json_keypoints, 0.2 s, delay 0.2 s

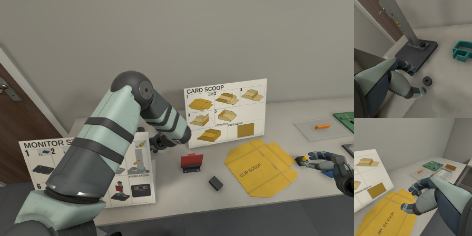R 535 -253 231, 41 58 -71, 80 -60 -2, 34, tips 13 16 105, 20 62 105, 5 62 105, -8 34 55. L 473 299 62, 25 4 -97, 23 -97 1, 45, tips 13 -11 104, 20 -68 106, 5 -68 106, -8 -34 55. Base. Head 23 46. Camera 128 31 692, 64 28 -72, 40 -92 0
{"right": {"points": [486.2, -322.3, 315.9, 513.7, -237.0, 231.7, 557.1, -269.3, 230.5], "thumb": [12.7, 15.6, 104.9], "index": [20.0, 62.3, 105.3], "middle": [5.2, 62.3, 105.3], "ring": [-8.1, 33.7, 55.3]}, "left": {"points": [443.4, 293.7, 178.6, 480.2, 267.6, 62.8, 465.5, 330.4, 61.9], "thumb": [12.8, -10.7, 104.5], "index": [19.6, -67.7, 105.6], "middle": [5.4, -68.0, 105.7], "ring": [-8.1, -33.9, 55.4]}, "base": [0.0, 0.0, 0.000], "head": [0.409, 0.798]}

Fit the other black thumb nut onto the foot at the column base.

{"right": {"points": [487.3, -322.7, 315.2, 514.6, -237.4, 230.9, 558.0, -269.7, 229.7], "thumb": [12.6, 15.2, 104.9], "index": [20.0, 62.2, 105.2], "middle": [5.2, 62.6, 105.3], "ring": [-8.1, 33.8, 54.8]}, "left": {"points": [444.6, 295.3, 174.5, 481.0, 269.5, 58.6, 466.5, 331.8, 57.9], "thumb": [13.1, -10.5, 104.8], "index": [19.6, -67.5, 105.5], "ring": [-8.1, -33.8, 54.7]}}
